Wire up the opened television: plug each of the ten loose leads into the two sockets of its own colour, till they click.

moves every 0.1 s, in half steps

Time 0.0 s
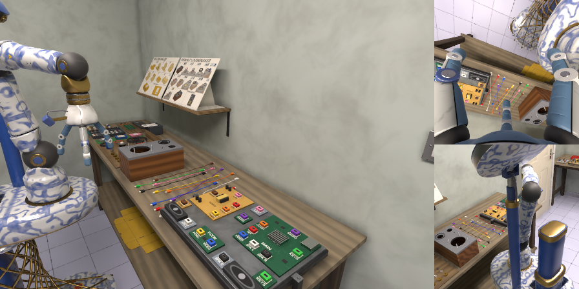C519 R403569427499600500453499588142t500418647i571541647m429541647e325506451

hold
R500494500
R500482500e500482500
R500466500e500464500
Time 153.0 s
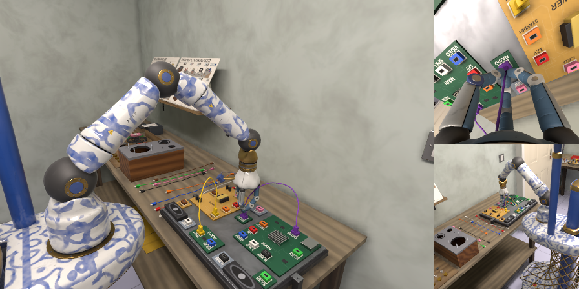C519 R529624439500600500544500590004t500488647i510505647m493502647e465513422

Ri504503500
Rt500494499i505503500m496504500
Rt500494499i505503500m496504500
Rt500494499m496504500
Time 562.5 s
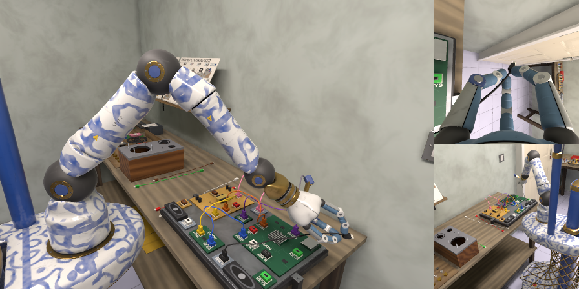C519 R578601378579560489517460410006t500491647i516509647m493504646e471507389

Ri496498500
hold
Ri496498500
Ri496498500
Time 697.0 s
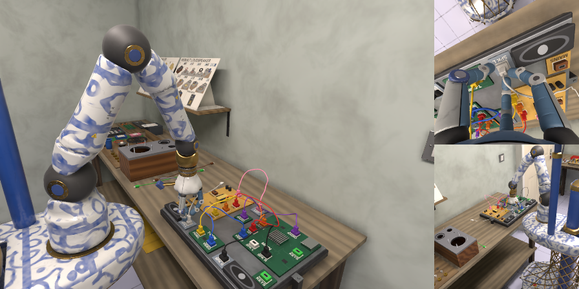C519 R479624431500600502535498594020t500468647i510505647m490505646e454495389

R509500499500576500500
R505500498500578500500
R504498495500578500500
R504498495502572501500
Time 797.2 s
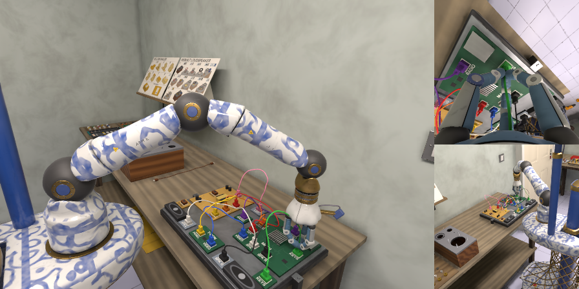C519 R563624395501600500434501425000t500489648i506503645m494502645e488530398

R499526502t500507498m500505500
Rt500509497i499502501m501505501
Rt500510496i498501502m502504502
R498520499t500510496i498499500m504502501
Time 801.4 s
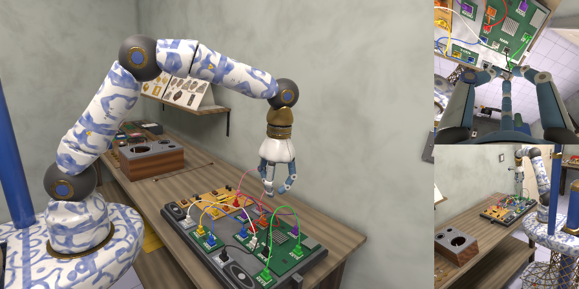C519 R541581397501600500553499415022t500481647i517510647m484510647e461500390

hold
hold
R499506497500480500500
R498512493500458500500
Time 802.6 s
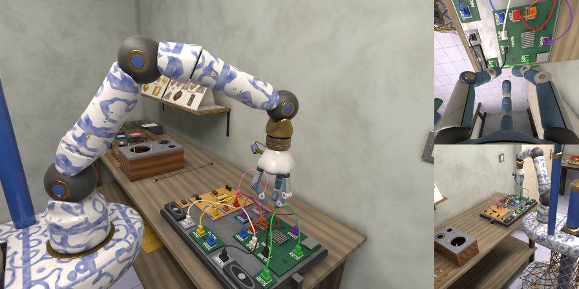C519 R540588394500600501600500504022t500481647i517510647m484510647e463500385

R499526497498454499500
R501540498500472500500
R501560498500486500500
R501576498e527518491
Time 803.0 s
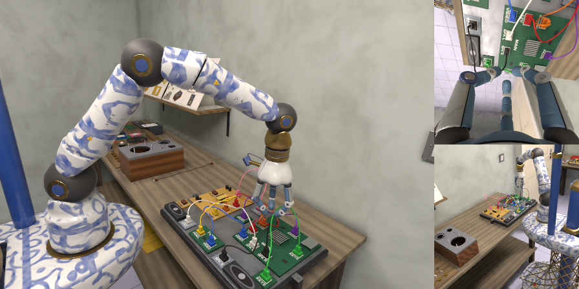C519 R540597394500600500596500529022t500481647i517510647m484510647e466502384

R500578500
R500570500
R500558500
R499548502
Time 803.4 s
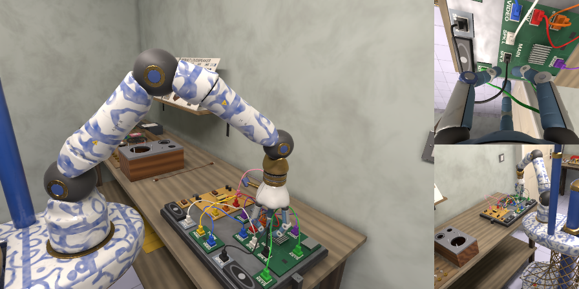C519 R540613394500600500596500529022t500481647i517510647m484510647e472507383

R499536502
R500526500
hold
R500502500
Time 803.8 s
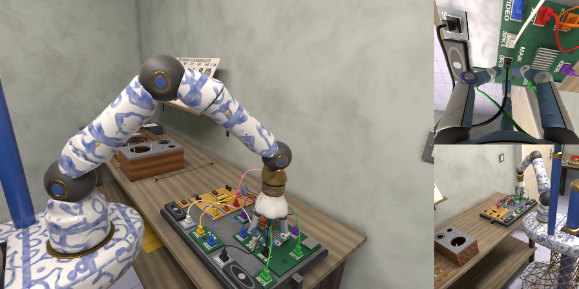C519 R540619394500600500596500529022t500481647i517510647m484510647e474509383

hold
R500500500
hold
R500508500
R500518500
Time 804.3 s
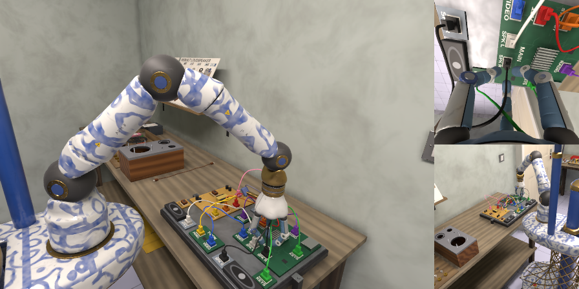C519 R540620394500600500596500529022t500481647i517510647m484510647e474509383

R500518500
R500514500
R498508499
hold
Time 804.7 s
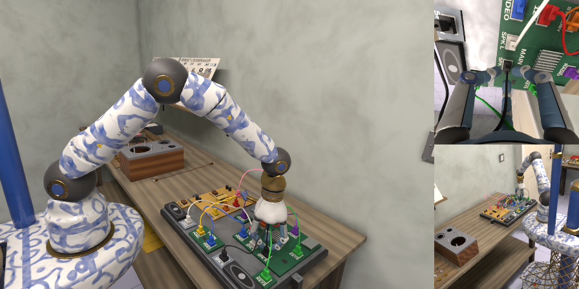C519 R540623394500600500596500529022t500481647i517510647m484510647e476511383

hold
hold
Rt500506501i495497500m505497500
hold
Rt500508500i495497500
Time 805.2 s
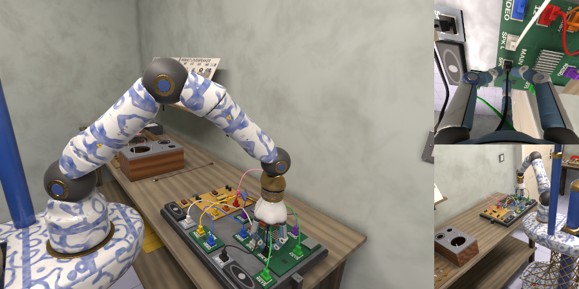C519 R540623394500600500596500529014t500485648i514508647m487508647e475511383

Rt500507499i496498500m506496499
Rm506496499
Rm506497499
hold
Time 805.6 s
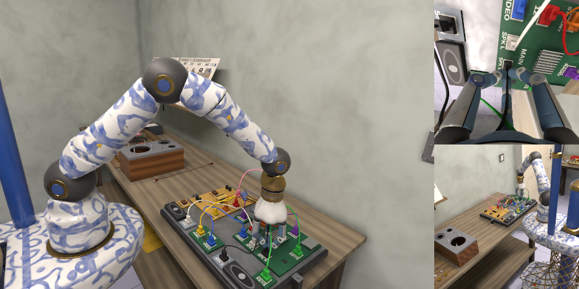C519 R540623394500600500596500529003t500491647i510506647m493504646e475511383

Rm502499499
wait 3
R500502500
R500504500
R500506500
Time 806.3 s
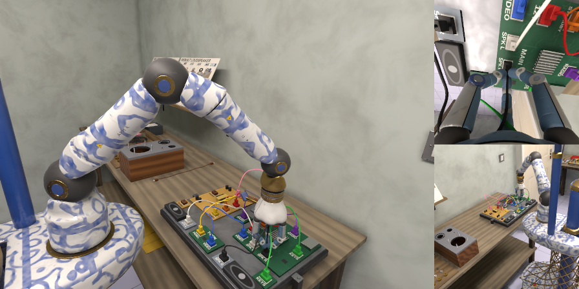C519 R540623394500600500596500529002t500492647i510506647m494504646e476511383

R500508500
R500510500
R500510500m501499500
R500512500
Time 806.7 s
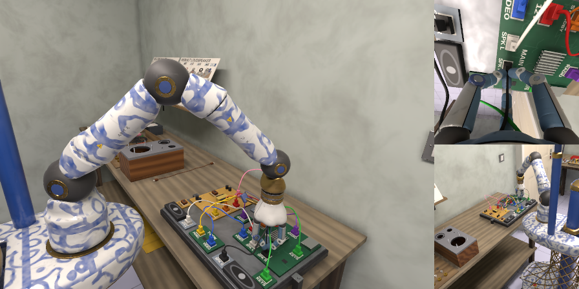C519 R540624394501600500596499529001t500492647i510506647m496503644e476511383

R499518502
R499524502i500500499m498500502
Rm497501504
R497522503501500503500t500502499m497501504
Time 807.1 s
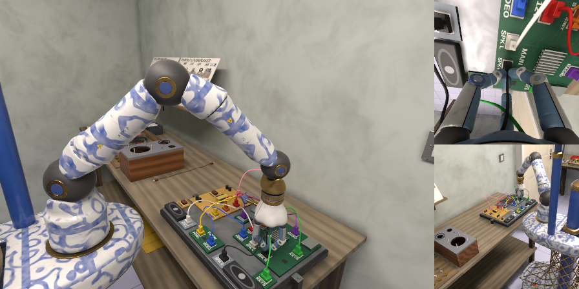C519 R541625393501600500596499529001t500491647i511506646m497502643e477512383

hold
Rt500504498i499499500
Rt500502499m497502503
R497516503i498499501m496503504
R497510503t500503499m495503504
R499502502t500504499i498499501m495503504
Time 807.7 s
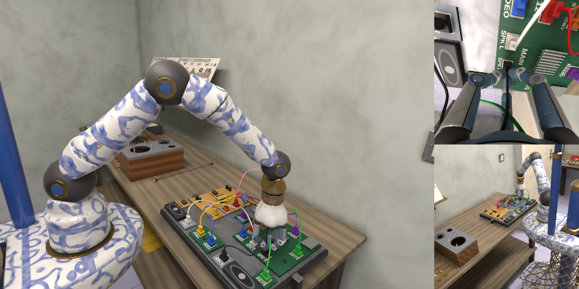C519 R540625394501600500596499529001t500491647i510506647m496502644e477512383

R499498502i498499500m494504504
Rt500502499i499498499m494504504
R500500500
Rt500500499i503499499m500499500
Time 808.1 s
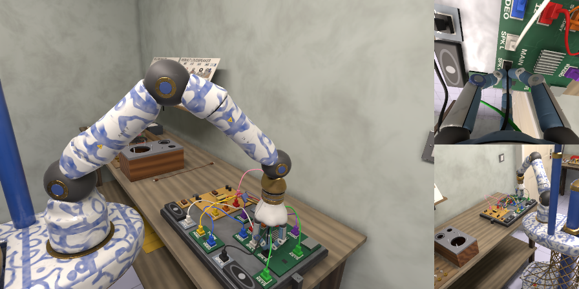C519 R540624394500600500596500529002t500492647i509506648m494504646e476512383

Ri502499499m501498500
Ri501499499
Rt500494499i505503500m495502500
Ri504503500m495503500
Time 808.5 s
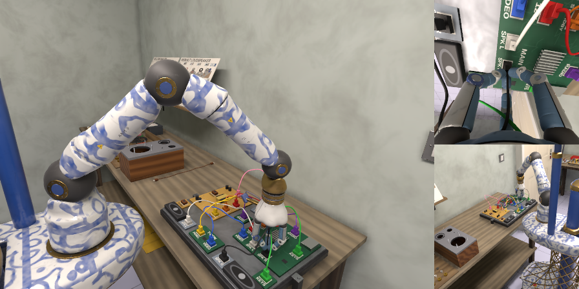C519 R540624394500600500596500529007t500489646i512507647m492504646e477512383

Rt500494499i504503500
Rt500492501i505503500m495503500
Rm495503500
Rm495503500
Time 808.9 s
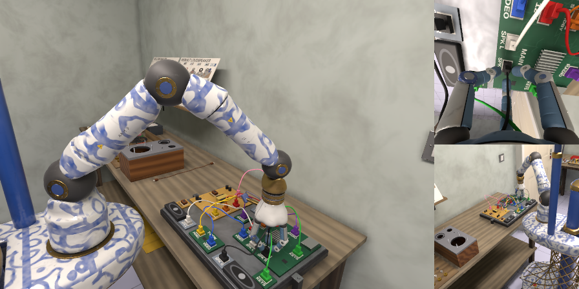C519 R540624394500600500596500529021t500480647i517510647m486508646e477512383

Ri501501500m495503500
hold
hold
hold
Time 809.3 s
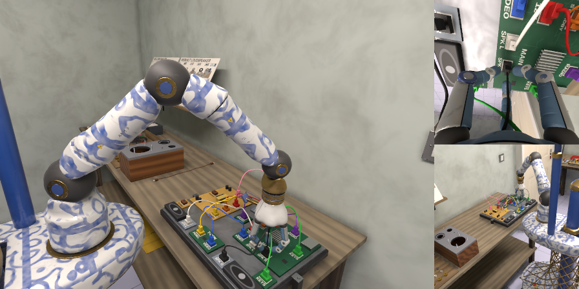C519 R540624394500600500596500529025t500479647i518510647m482510646e477512383

R500482500
R500464500
R498448499
R500440500
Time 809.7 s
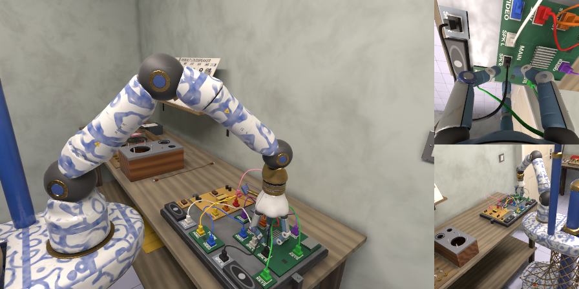C519 R540616394500600500596500529025t500479647i518510647m482510646e473509383

R500428500
R500420500
R498414499
R497412501499498502500
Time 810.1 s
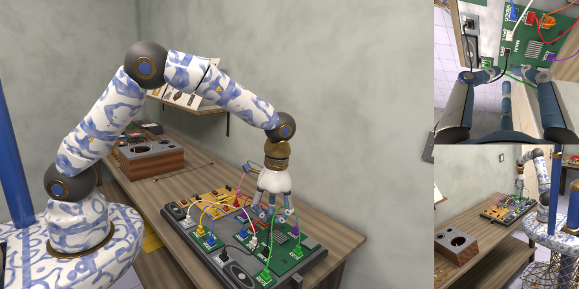C519 R540598393500600500596500529025t500479647i518510647m482510646e467503383

R487420500499490502500
R475432497500476500500
R462458495500458500500
R451484493499444502500
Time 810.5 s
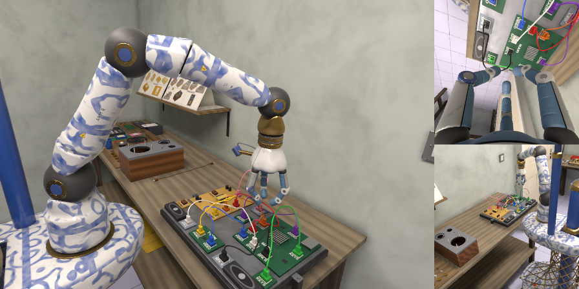C519 R534586393500600500586499551025t500479647i518510647m482510646e458497382

R447496494499436502500
R445500493499432502500
R444502490500432500500
R445502493500432500500
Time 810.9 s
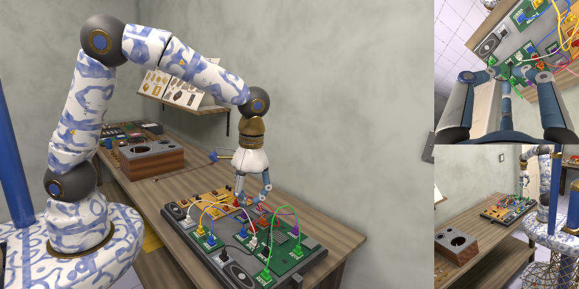C519 R522586391501600501550499587025t500479647i518510647m482510646e448492380

R447504494499436502500
R450510492497444501500
R456534493499462502500
R463558495499480502500
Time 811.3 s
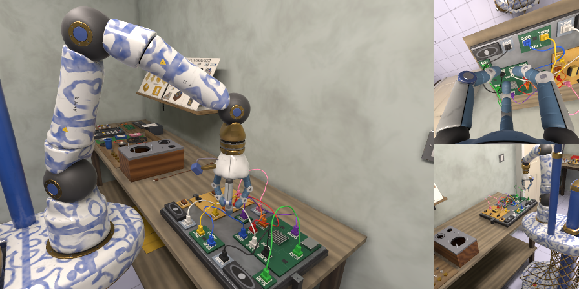C519 R512589389500600500518500598025t500479647i518510647m482510646e440489381

R480576497500492500500
R494582500
R500576500
R503568499
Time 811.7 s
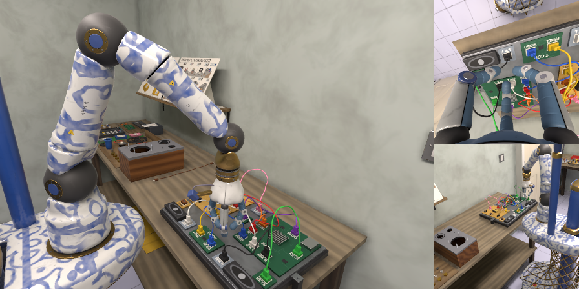C519 R509608389500600500514500599025t500479647i518510647m482510646e447492379

R500556500e536518488
R500546500
R500534500
R500524500
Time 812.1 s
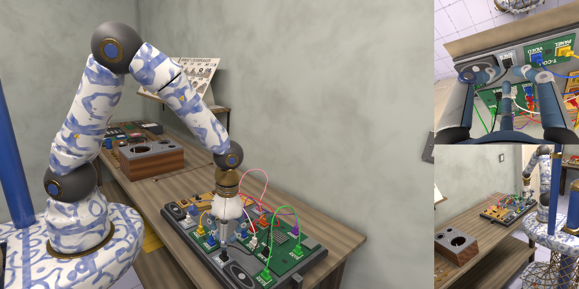C519 R509618389500600500514500599025t500479647i518510647m482510646e454495377

R500512500
R500504500
hold
hold
R499508502
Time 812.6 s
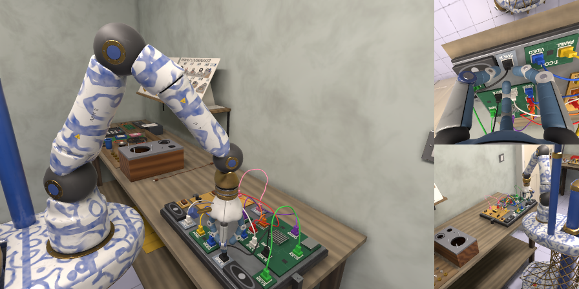C519 R509619389500600500514500599025t500479647i518510647m482510646e455496377

R499518504
R499518504
R499514502
R500508500
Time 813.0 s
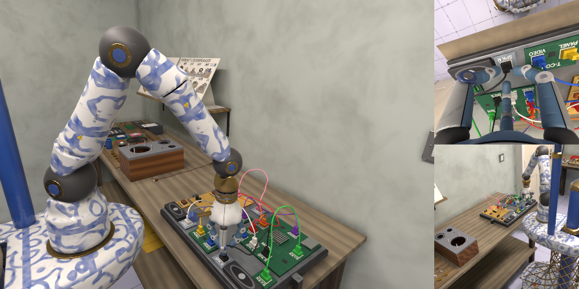C519 R509622390500600500514500599025t500479647i518510647m482510646e458497377

hold
hold
Rt500507502i495497501m505497501
Rt500506502
Rt500508500
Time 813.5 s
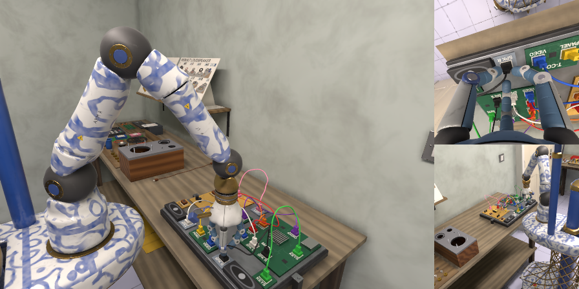C519 R509623390500600500514500599021t500482648i516510647m484509647e458497377

Rt500508498i495497499m506497500
Rm506496499
Rm507496498
hold
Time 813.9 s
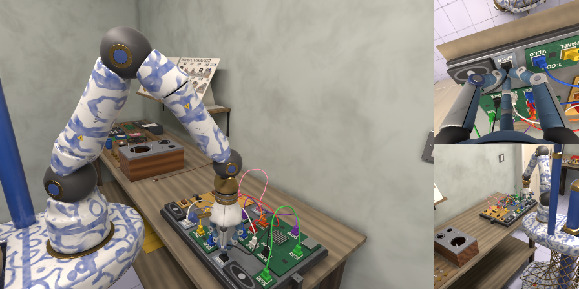C519 R509623390500600500514500599005t500491647i511506647m491505647e458497377

hold
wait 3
R500502500
R500504500
R500506500
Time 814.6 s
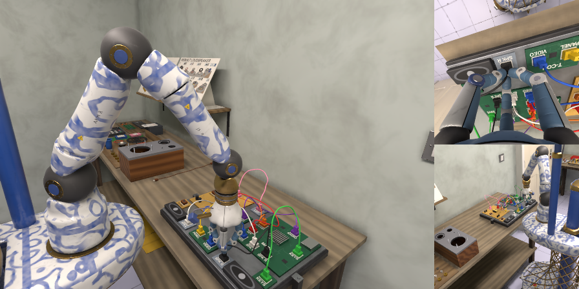C519 R509623390500600500514500599004t500491647i511506647m493504646e458498377

R500508500
R500510500
R500510500t500501500m501499500
R499514502t500501500
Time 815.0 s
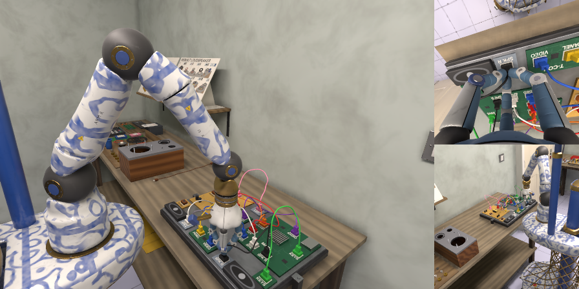C519 R509624389500600500514500599002t500492646i510506647m493504646e459498377

R501518503t500501500
R501524503i499499500
Rt500500501i499498500m502497499
Rt500500502i499497501m503496499
R499524502t500499503i499496501m504495498
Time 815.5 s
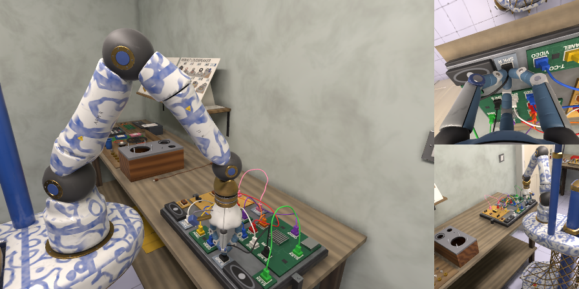C519 R509624389500600500514500599002t500493646i510507646m494504646e460498378

hold
Rt500499500i500499500m501498499
R499520504m502497498
R499512502m503496497
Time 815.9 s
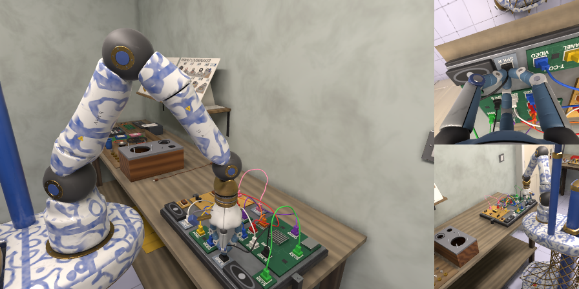C519 R509624389500600500514500599002t500492646i510506647m494504646e459498378

R497502501m504495496
R498496499m505495496
R498496499t500501500m506495496
hold
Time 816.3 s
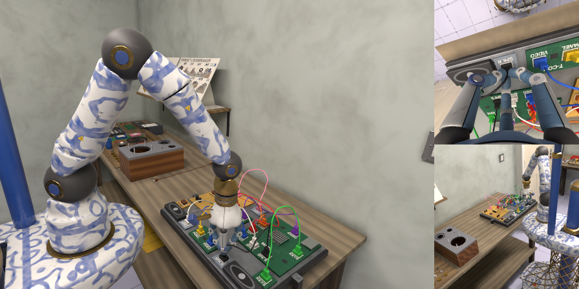C519 R509624389500600500514500599002t500491647i510506647m494502645e459498377

Rm501501500
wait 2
Rm502500500
hold
Rt500494499i505503500m495503500
Rm495503500
Rt500494499m489506505
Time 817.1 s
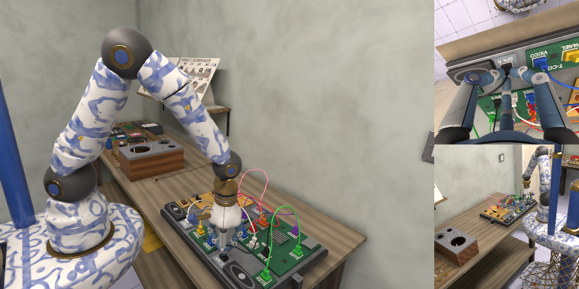C519 R509624389500600500514500599009t500488646i513508647m491505646e459498377

Rt500494499i505503499m489506504
Rt500493499i505503499m489506504
Rt500492500m489507503
Rt500490501i506503500m489507503
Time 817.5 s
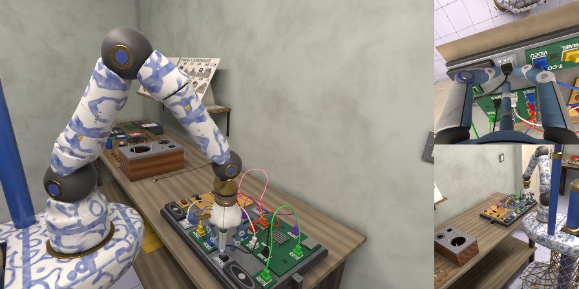C519 R509624389500600500514500599031t500478645i519511646m476513652e459498377

Rt500489501i506504500m489507502
Rt500488501i507504500m489507501
Rt500488501i507504501m488507501
Rt500489501i508504501m488507501
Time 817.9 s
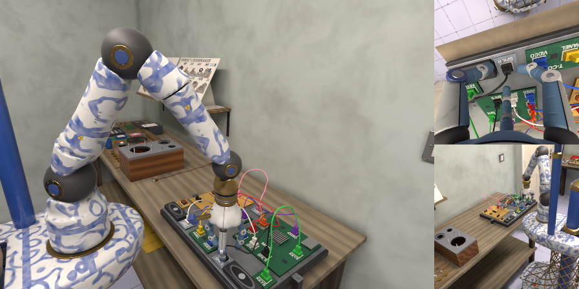C519 R509624389500600500514500599053t500466647i525515646m465521653e459498377

Rt500493500i508504501m488507500
Ri507504500m488507499
R500490500i506504500m475514495
R500472500m476514494
